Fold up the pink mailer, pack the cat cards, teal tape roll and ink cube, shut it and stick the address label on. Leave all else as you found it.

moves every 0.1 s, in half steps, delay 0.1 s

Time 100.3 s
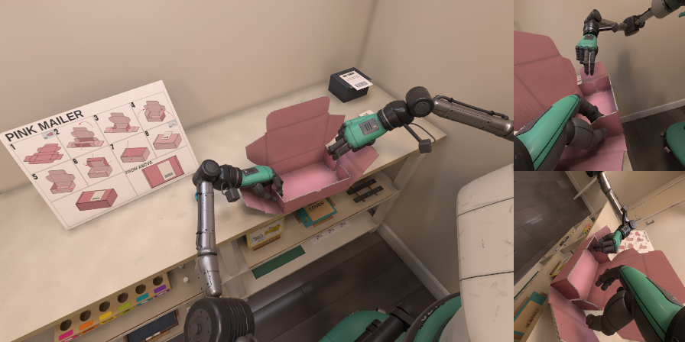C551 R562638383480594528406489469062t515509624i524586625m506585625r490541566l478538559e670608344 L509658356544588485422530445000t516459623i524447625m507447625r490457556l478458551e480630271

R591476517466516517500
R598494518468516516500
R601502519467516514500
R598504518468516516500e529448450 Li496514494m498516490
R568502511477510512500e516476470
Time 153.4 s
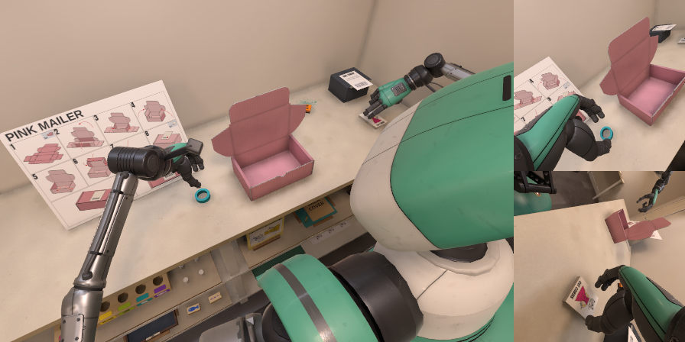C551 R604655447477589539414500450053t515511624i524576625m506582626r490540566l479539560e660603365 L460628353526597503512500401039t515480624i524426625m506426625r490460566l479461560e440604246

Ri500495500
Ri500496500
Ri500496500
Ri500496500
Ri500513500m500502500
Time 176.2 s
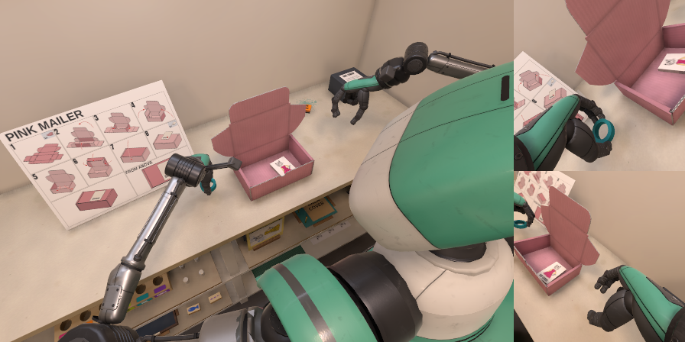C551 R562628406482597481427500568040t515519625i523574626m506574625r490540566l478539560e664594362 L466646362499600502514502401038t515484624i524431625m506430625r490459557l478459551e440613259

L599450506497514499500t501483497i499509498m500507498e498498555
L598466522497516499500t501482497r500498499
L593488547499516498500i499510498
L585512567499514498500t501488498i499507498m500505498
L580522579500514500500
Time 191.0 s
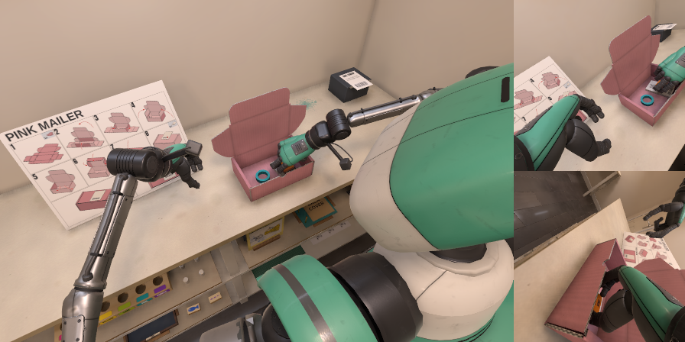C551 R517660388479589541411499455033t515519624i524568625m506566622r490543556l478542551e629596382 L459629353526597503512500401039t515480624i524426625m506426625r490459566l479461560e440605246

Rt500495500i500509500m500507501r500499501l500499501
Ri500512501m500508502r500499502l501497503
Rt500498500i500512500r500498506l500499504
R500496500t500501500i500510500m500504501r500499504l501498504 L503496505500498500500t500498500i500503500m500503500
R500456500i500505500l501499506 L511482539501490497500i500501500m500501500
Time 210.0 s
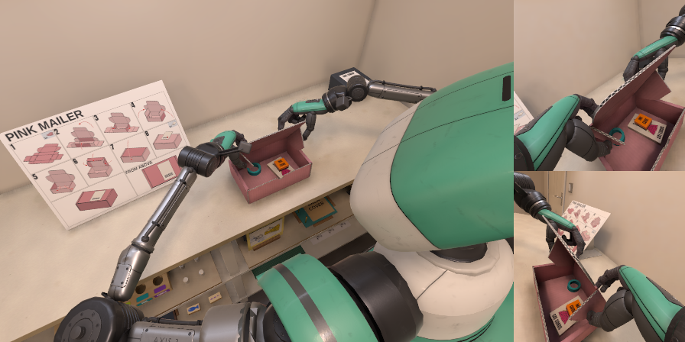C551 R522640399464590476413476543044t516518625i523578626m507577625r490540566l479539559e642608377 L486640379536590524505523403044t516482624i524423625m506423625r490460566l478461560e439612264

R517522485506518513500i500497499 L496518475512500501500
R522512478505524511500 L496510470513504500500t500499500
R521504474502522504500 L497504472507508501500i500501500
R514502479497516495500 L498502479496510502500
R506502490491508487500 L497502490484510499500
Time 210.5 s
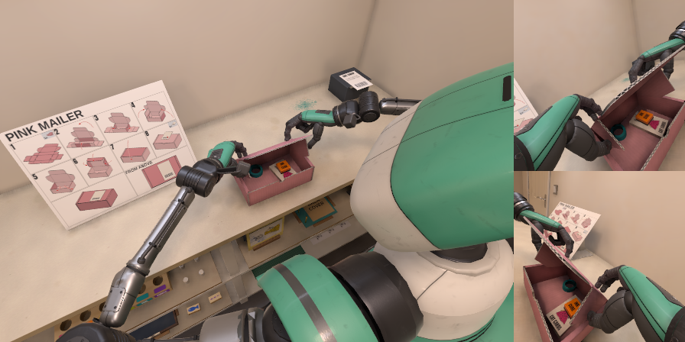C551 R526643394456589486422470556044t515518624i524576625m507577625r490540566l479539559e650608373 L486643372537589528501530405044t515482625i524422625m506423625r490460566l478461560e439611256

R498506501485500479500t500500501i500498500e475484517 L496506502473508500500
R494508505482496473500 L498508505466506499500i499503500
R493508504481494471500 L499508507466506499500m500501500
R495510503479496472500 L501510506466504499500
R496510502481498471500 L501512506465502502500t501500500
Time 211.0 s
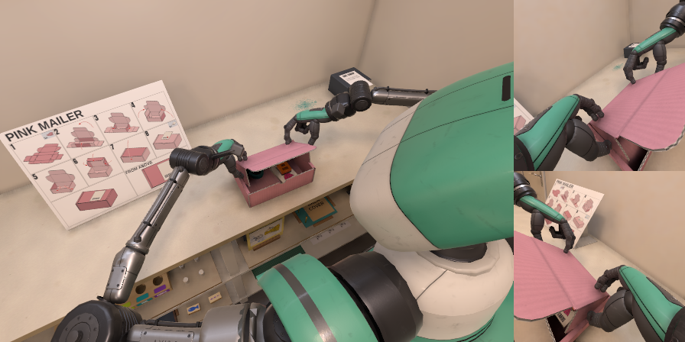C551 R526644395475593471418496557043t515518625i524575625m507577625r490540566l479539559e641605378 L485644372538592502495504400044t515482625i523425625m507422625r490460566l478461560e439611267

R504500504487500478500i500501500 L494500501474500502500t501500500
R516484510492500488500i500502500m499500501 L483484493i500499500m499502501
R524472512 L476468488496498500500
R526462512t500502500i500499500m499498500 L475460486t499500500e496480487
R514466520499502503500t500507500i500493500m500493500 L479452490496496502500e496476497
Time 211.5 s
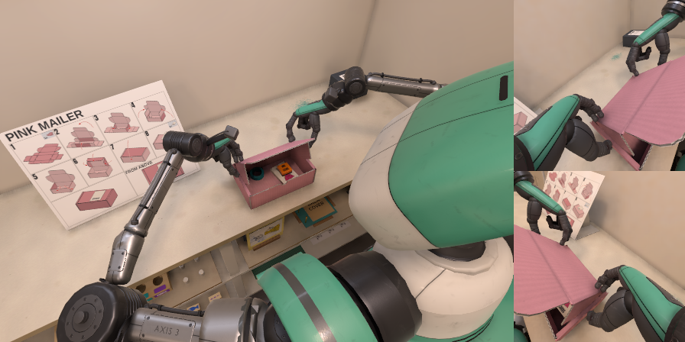C551 R530639397485592465418508557043t515518625i524576625m506577626r490540566l479539559e640603379 L481639370537592491496492400043t516483625i523424625m506425626r490460566l478461560e439609270

R497474535495506507500t500511500i500488500m500488500 L486442498495490503500m500499500
R476490555489512514500t500506499i500498500m500497499 L501432511490482507500
R455504565485518519500t500501500i500499500m500499500e466512513 L517424521485474510500
R438520565484520521500t500501500i500499500m500499500e454518514 L539430525481470512500
R429530554483522524500t501511497i499493498m500492498r500500499l500500499e449526514 L560442526480470514500
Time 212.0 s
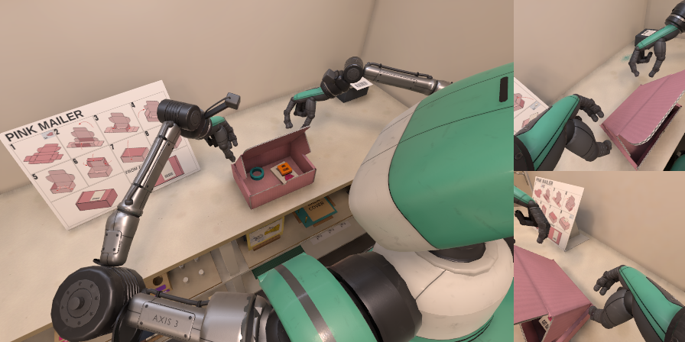C551 R522638410469586459424504565028t515526625i524569625m506569625r490540566l479539559e633605381 L483622373533594488514482403044t515483625i523424625m506424626r490460566l478461560e441601280

R424542536483522524500t500503500i500498500m500497500r500500501l501500500 L577458520480470514500
R424554523483522524500t500505499i500498500m500498500r500499500 L585470513482470513500
R428560507483522524500t499495501i501503501m500502501r500500501l500500501 L589484503481470512500
R434568493485522523500t500499500i500501500m500499500 L592500492481470512500e544462570
R454552489488516517500t500507498i499496499m500495498r500500498l500500498 L569506490487478509500
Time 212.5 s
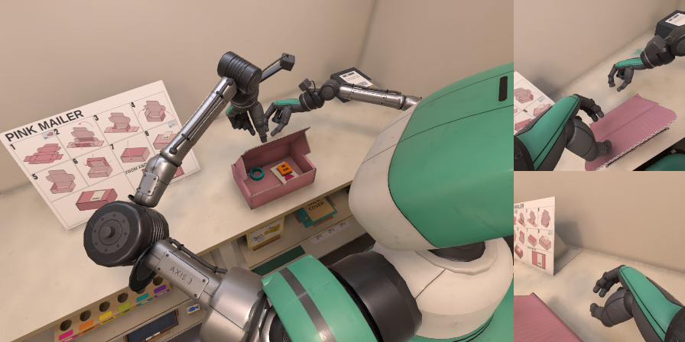C551 R502651415445570454437501577021t515530624i524567625m506565625r490540566l479539560e622615382 L503616375525595480542470414044t515482625i523424625m506424626r490460566l478461560e450591300

R479524493t500499500i500501500m500501500r500500499l501500500
Rt500503500i500498500m500499500r500500499l500500499
Rt499495502i501501501m500502502r500500501l500500501
Rt500497501m500501501 L500500500
R502500499
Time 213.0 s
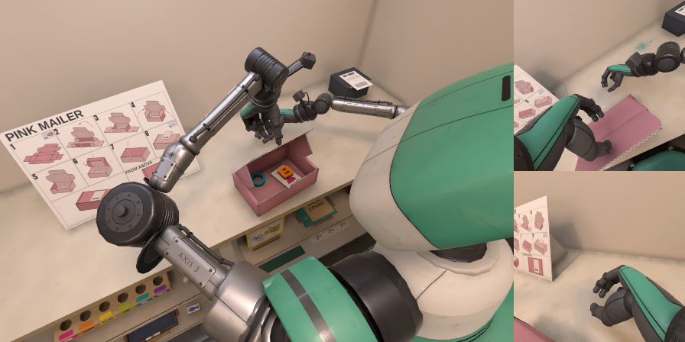C551 R500654414441567455439500579019t515530624i524565625m506564626r490540566l479539559e620617382 L507617374524595479546469417044t515482625i523424625m506424626r490460566l478461560e452590303

hold
L502498499
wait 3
Lt500502500i500497500
Lt500509501i500489501m500494500r500501505l501501502
Lt500520501i499481501m499483501r499495531l502504516
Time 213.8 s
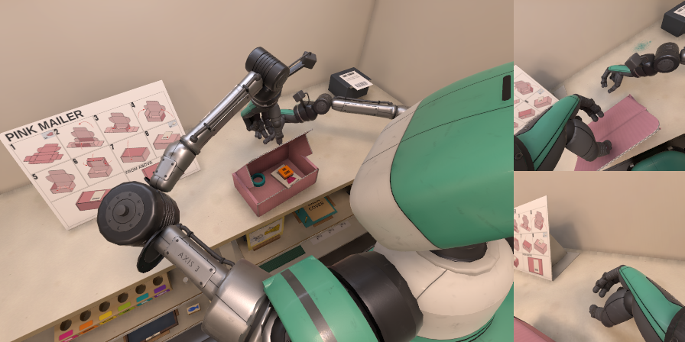C551 R500654414441567455439500579021t515529624i524565626m506565626r490540566l479539560e621617382 L507617374524595479546469417048t515484625i523420626m506422626r490460567l479461560e452590303

Lt501523500i498479500m499479501r497466552l499486542
Lt501518498i498482497m498479499r495438546l493451544
Lt500512497m499485498r497445523l492437524
Lt500508498r502470504l494453501
Lt500507498r502486498l499477493
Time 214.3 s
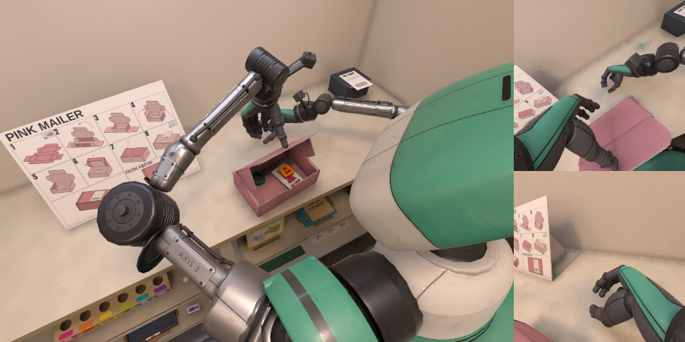C551 R500654414441567455439500579021t515529624i524565626m506565626r490540566l479539560e621617382 L507617374524595479546469417096t515511623i521398626m504394625r486401623l472405606e452590303

hold
L500498500
L495492507l500498499
L491484513
L494474510l500500501
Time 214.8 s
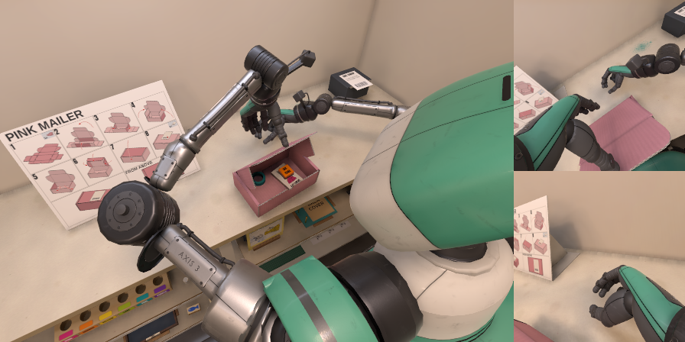C551 R500654414441567455439500579021t515529624i524565626m506565626r490540566l479539560e621617382 L506615375524595478546469417096t515515622i521399626m504393625r488393622l472395602e453589304

L504468496t500499500l500500501
L522476469500498500500t500498501
L538496447501496502500
L544522449503492505500
L541542461504486507500
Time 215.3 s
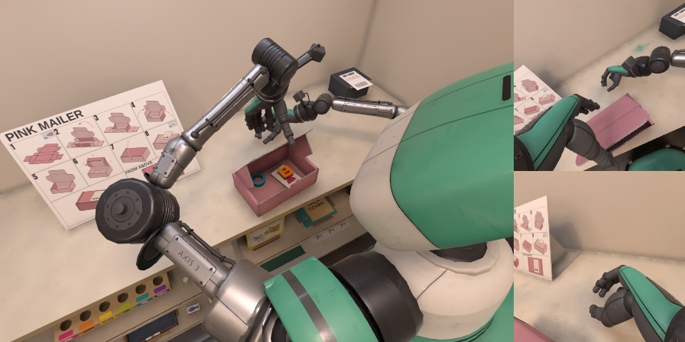C551 R500654414441567455439500579021t515529624i524565626m506565626r490540566l479539560e621617382 L512613368523595481549471418096t515513623i521399626m504393625r488393622l472396602e453587303

L535550471504486507500e503504505
L529548474504488507500
L523540475503492505500
L519534475
L517534476501500502500i500495498
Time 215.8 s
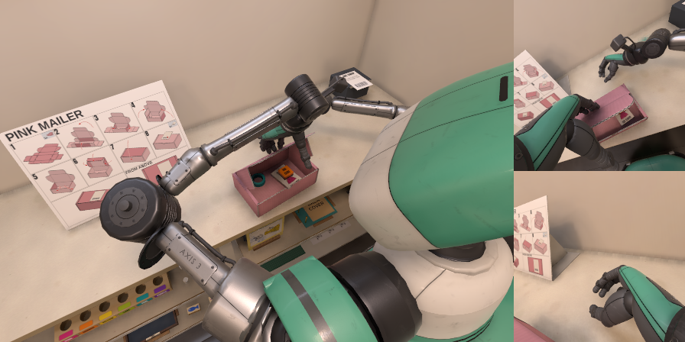C551 R500654414441567455439500579021t515529624i524565626m506565626r490540566l479539560e621618382 L519624361520597486558477422096t515513623i521398625m504393625r488393622l472396602e453589304

L516534479i500494498
L514536479503500501500i500494498
L512538480503500501500i500495498
L512538483501500502500i500499500m500501501
L511540486501500502500i500501500
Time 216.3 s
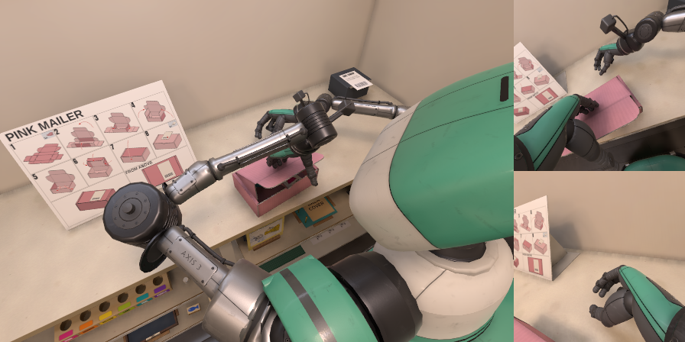C551 R500654414441567455439500579021t515529624i524565626m506565626r490540566l479539560e621618382 L522633356518598488559480422096t515513623i521394624m504393625r488393622l472396602e452593304

L508542489501500502500e501510502
L506542490503500501500
L504542491503500501500
L504542494
L497528508500500500500
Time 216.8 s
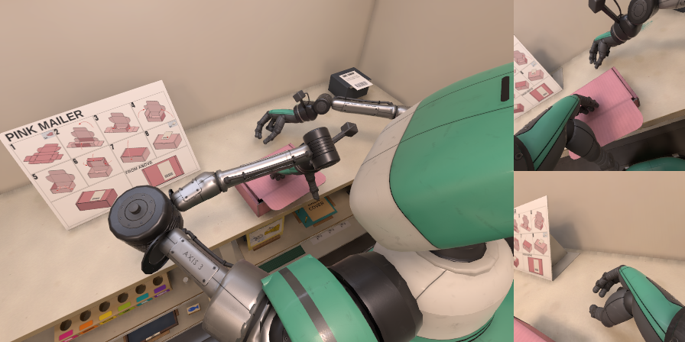C551 R500654414441567455439500579021t515529624i524565626m506565626r490540566l479539560e621618382 L524644354516598490559482421096t515513623i521394624m504394626r488393622l472396602e452597305

L493512521
L489504528m500498500
L488504530
L487504531m500495499
L488500530m501493499
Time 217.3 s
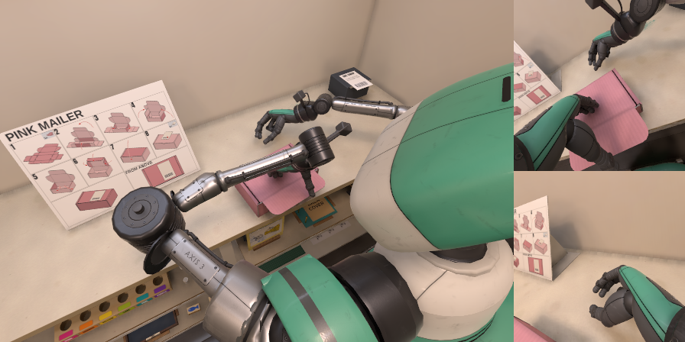C551 R500654414441567455439500579021t515529624i524565626m506565626r490540566l479539560e621618382 L522645360516598491559483421096t515513623i521394624m503399626r488393622l472396602e453598305

L491482522m501492499
L494458514m501493499
L492442511496500497500m500497500e501470497
L490440512496500496500
L487442518496500496500m500503500
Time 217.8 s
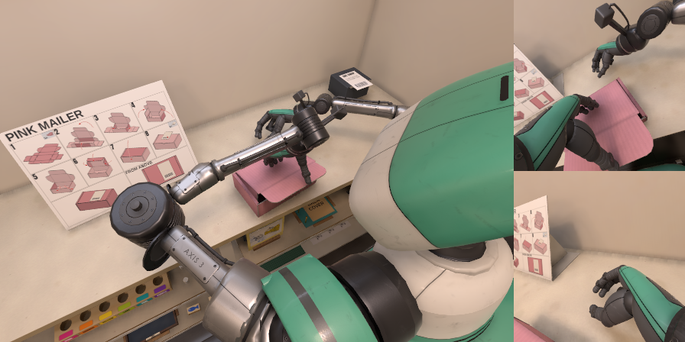C551 R500654414441567455439500579021t515529624i524565626m506565626r490540566l479539560e621617382 L519635364518598488559480422096t515513623i521394624m504390625r488393622l472396602e453593305

L485446523494500496500m500504500
L480450528493500495500
L479454529496500496500
L485470519496500497500
hold
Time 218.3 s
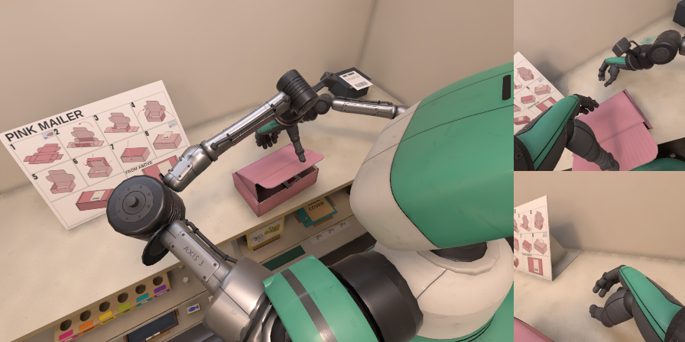C551 R500654414441567455439500579021t515529624i524565626m506565626r490540566l479539560e621617382 L515623370521596483558474423096t515513623i521394624m504394625r488393622l472396602e454590306

hold
hold
L500500500
hold
L498500501
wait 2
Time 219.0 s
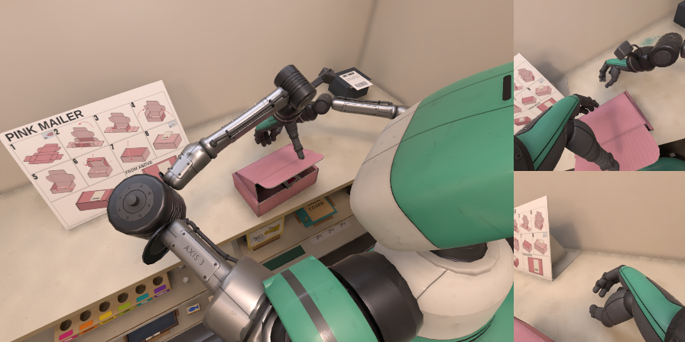C551 R500654414441567455439500579021t515529624i524565626m506565626r490540566l479539560e621617382 L515623371521596483558474423096t515513623i521394624m504394625r488393622l472396602e454590306

hold
R495498482500496500500 L502506477502500499500
R490498467500494500500 L503512456504500498500
R487500457500492500500 L503516445505500497500
R487498457500490500500 L503516449e478504469
R490500458500490500500 L503528465502500499500
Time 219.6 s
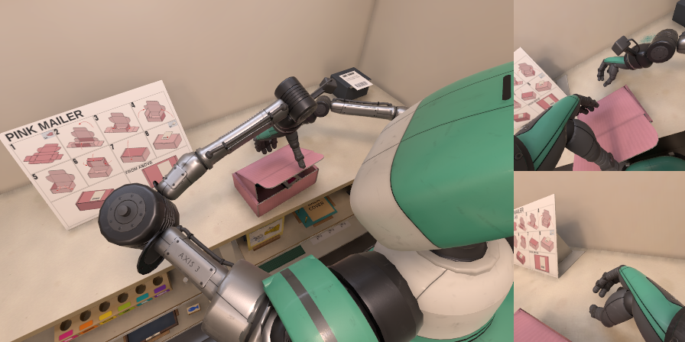C551 R498654407443567452436500577021t515529624i524565626m506565626r490540566l479539560e620618382 L515626362522596486558475422096t515513623i521394624m504394625r488393622l472396602e450592300

R491500460500492500500e498496501 L500536482
R489498461500492500500e496492502 L499528494
R489498461500492500500
R494500474500494500500 L499502498
R498498492
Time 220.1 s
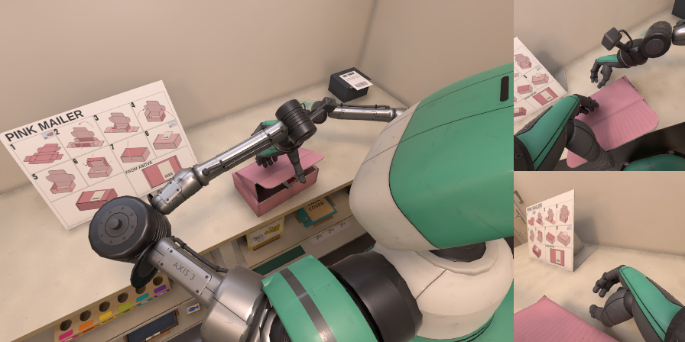C551 R495654397447567448430500571021t515529624i524565626m506565626r490540566l479539560e620617382 L515632359523596486558476422096t515513623i521394624m504394625r488393622l472396602e449594298

hold
hold
R501498497 L497500504
R503498496 L495500507499498498500
L493502508
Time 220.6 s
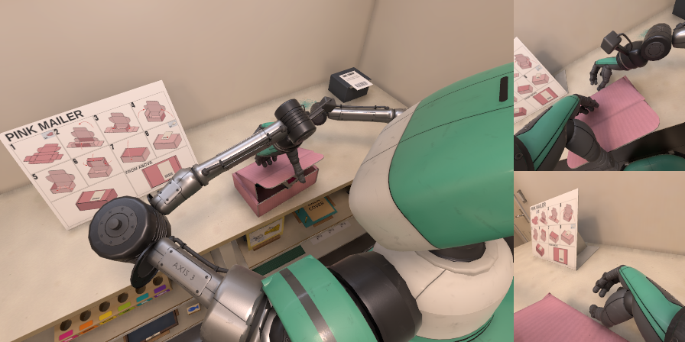C551 R495654396447567448430500571021t515529624i524565626m506565626r490540566l479539560e620617382 L515632359523596486558475422096t515513623i521394624m504394625r488393622l472396602e448594298

L493502508
L496510502507500505500
L503518496514500511500
L505522493522500518500t500498501
L505520493526500521500
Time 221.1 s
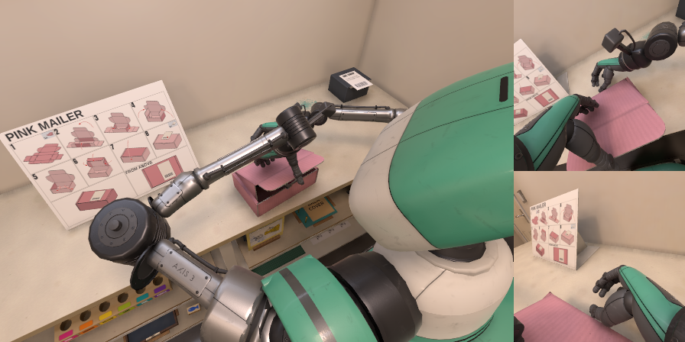C551 R495654396447567448430500571020t515530624i524565626m506565626r490540566l479539560e620617382 L514635360517598495559486421096t515516622i521394624m504394625r488393622l472396602e448595298

L505518493529500521500t500495502
Rt500498501 L503518496530500523500t500493503
Rt500497501 L499520503529500521500t500492503
Rt500495501 L494522510526500521500t501490503e508500512
Rt501493501 L491522513522500518500t501488504
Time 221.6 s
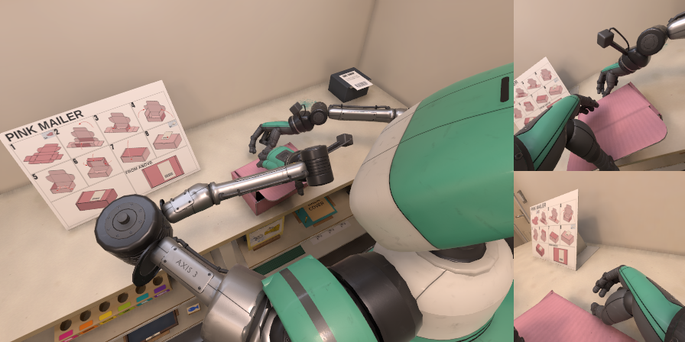C551 R495653397447567448430500571015t514535624i524565626m506565626r490540566l479539560e620617382 L514640360499598519559516421096t514520620i521394624m504394625r488393622l472396602e449595300

R500502496t501491501 L488520517518498513500t502485505
Rt502488502 L484518521511498508500t502482506
Rt503484503 L480514528t503481507
Rt504479504 L478508531t504478507
Rt504476504 L475504535t505471510
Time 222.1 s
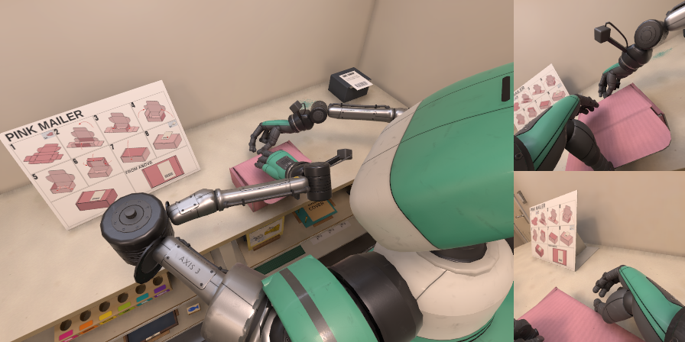C551 R495653398447567448430500571008t513542621i524565626m506565626r490540566l479539560e620617382 L512644364494596526556525421096t512530614i521394624m504394625r488393622l472396602e449597300

Rt505473504 L473502536502496499500t506464513
Rt504470504 L475500535t506473512i500503502m500504501r500503500l500502501
Rt501470504 L484502526t503484506i500508502m500503501r500508500l500506503
Rt498479501 L493500513t500494502i500509503m500503501r500509500l500506504
Rt496487500 L499500503497500499500i500507501m500502500
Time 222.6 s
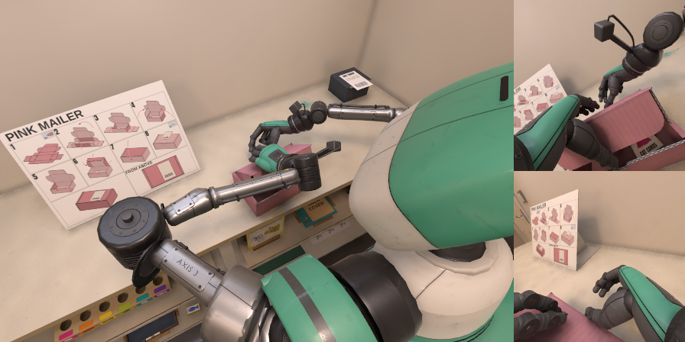C551 R495653397447567447430500571033t520517625i524565626m506565626r490540566l479539560e620617382 L508644370494596526558525422094t515508624i521401626m504397626r488401622l472401605e449597299

Rt495494500 L501502497494500496500t500493502i500506501m500503500r500504500l500504502
Rt494498500 L501506497489498492500t500490502i500505500m500504500
Rt494501500 L501510497486498489500t500494501i500502500m500502500e498496496
Rt495504500 L502510499485500488500t500492501i500503500m500502500
Rt495506500 L502512499483500488500t500498500m499500500r500503501
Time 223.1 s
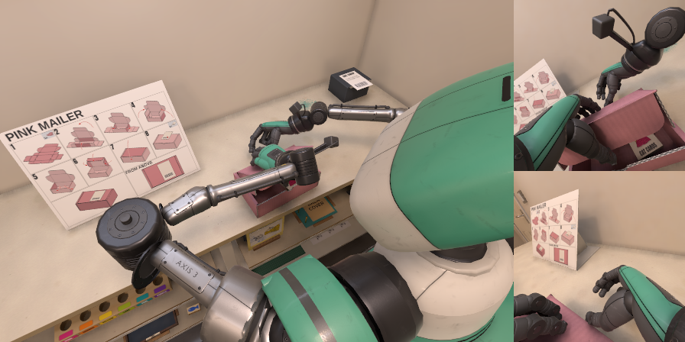C551 R495653396447567448430500571032t515518625i524565626m506565626r490540566l479539560e620617382 L509645369500598518559515421085t515502625i521404626m504400626r488402621l472405607e448596298

Rt497507500 L501516497482500487500t501501500i500503500
R502498504t499507500 L501520497482500487500
R509482513t502507499 L500514500486500489500t501498501r500502500
R519464524t503505499 Li500501500m501500500r500501500
R524454526501498502500 L500516500
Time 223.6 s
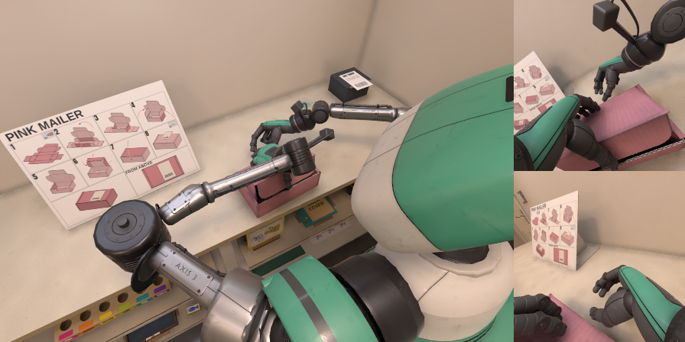C551 R498650398447567448430500571022t514528625i524565626m506565626r490540566l479539560e622616382 L509645368505599510560505420093t514509624i521404625m504398625r488401621l472405607e448597298

R528454515504496504500
R530460494512490510500
R532464475517486516500
R531468464518484518500
R532468461516484519500
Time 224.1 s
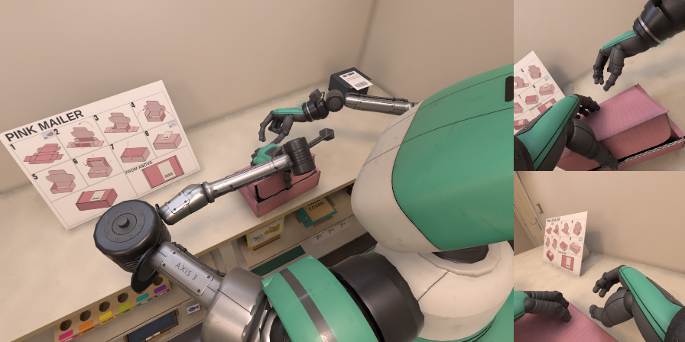C551 R505640395445567451425485564021t515529624i524565626m506565626r490540566l479539560e632616380 L509645368505599510560505420093t515508624i521403625m504397625r488401621l472405607e448597298

R532470461519484520500
R529472465518484518500
R519482479510490511500
R506492495
hold
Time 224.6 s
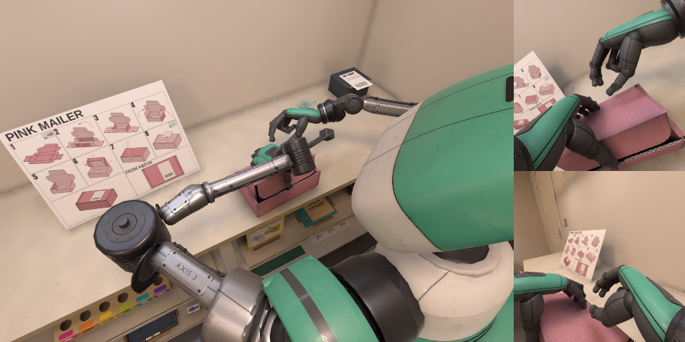C551 R511634388442566453422469554021t515529624i524565626m506565626r490540566l479539560e640617376 L509645368505599510560505420093t515508624i521403625m504397625r488401621l472405607e448597298

hold
Lt502495501i500504501m500503501r499504501
hold
R497502504
hold
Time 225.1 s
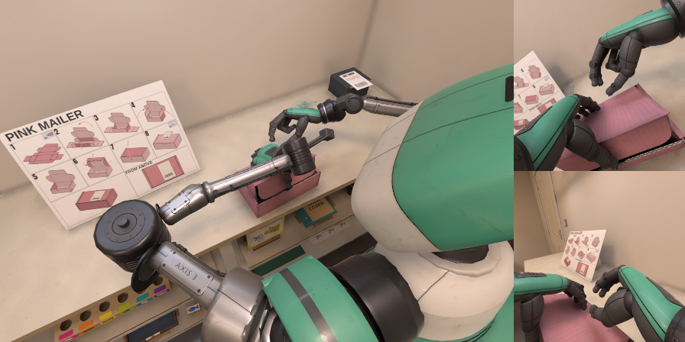C551 R511634388442566453421469554021t515529624i524565626m506565626r490540566l479539560e639618376 L509646368505599510560505420092t515508624i521404625m504397625r488402621l472405607e448597298

L500514500
R498502501
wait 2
L502514499493506495500
L504516498492510493500
R499500503 L502514499492508493500t499492502i500505501m500505501l500501501
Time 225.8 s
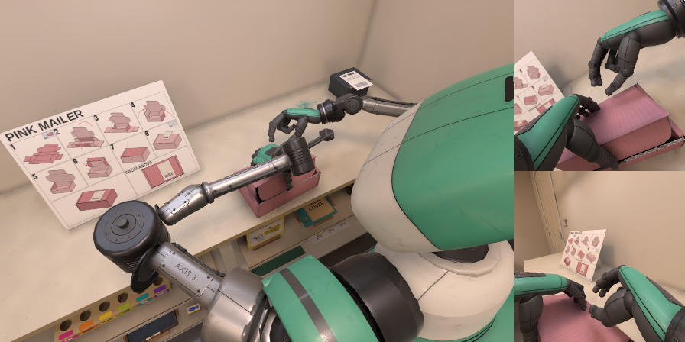C551 R511634388442566453421470554021t515529624i524565626m506565626r490540566l479539560e639618376 L509646368506599509557504418092t517508624i520404625m504397625r487402621l472405607e448597297

Lt499490502
L503514501
Lt499488503i501507501m500507501r501504501
Lt499487503i501508501
R504504496e509492500
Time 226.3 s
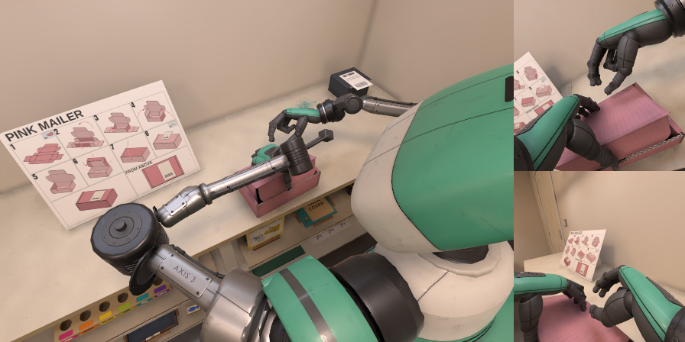C551 R511634388442566453421470554021t515529624i524565626m506565626r490540566l479539560e639618376 L509646367506599509556504417094t516508624i520403625m503396625r487401621l472406607e447597297

R523514470500506500500
R537526450500510500500 L503514501496502496500r501504501
R531528455 L504510498500502500500
R516530474 L504508496504502504500
R507528487 L505504493507500505500
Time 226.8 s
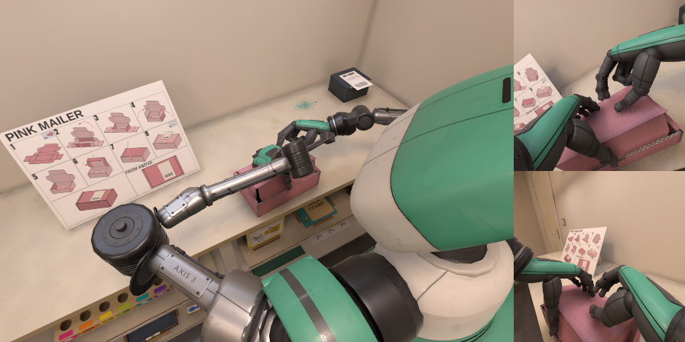C551 R517639380439566456424469557019t516531624i524565626m506565626r490540566l479539560e648615373 L510646367504599512555508417089t516505625i521404625m503398625r488402622l472406607e447598297

R504528491 L508498489508500503500i500507501r500502500e499492498
R503530492t497494502 L511488486506500504500t500494501i500502501m500503500r500499500l500498499
R504528494500500500500t496493502 L508480485504500504500t500504499i500495500m500497500r500494500l500494497
R502530495t496492502 L507476487t500514497i500485498m500491500r500490500l500490495
R501524497t497493501 L504472494496500497500r500492500
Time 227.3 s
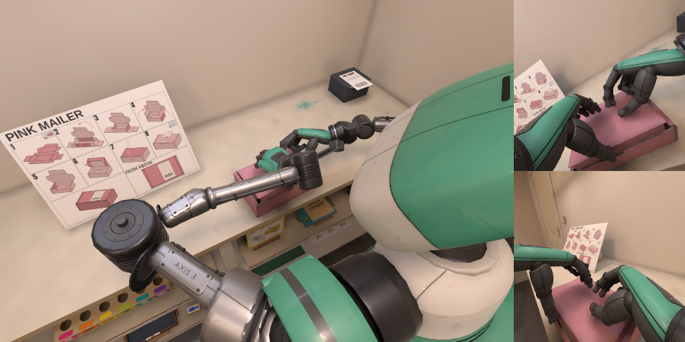C551 R518645378439566456424469557019t516531624i524565626m506565626r490540566l479539560e649617372 L512643364500598518555515418089t515504625i521402626m504398626r488398622l472400605e448596297

R501522497t497493501 L502466499492500493500
R504512498t497491501i500502500m500502500 L498464501489500492500
R508488503t497490501 L500476500
R513464507 L500492500
R514448511t498495500
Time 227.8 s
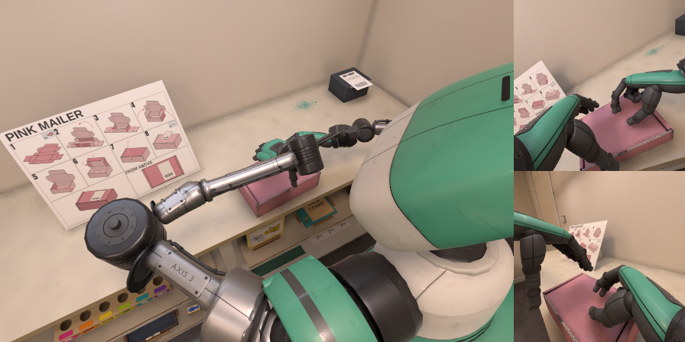C551 R520644379439566455424469557030t513522625i524567626m506567626r490540566l479539560e650616371 L512637364504599513555508417096t515512623i521394624m504394626r488394622l472396602e448593297

R513448509t501503499
R509468504t502505499 L500500500
hold
hold
hold
hold
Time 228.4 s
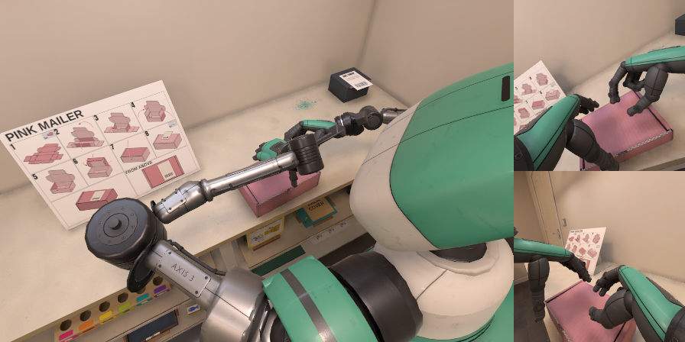C551 R521637380439566455424469557026t515526624i524567626m506567626r490540566l479539560e652614370 L512637364504599513555509417096t515512623i521394624m504394626r488394622l472396602e448593297

hold
R502498499
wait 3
B494500500
B481500500
B467500500
B462500500
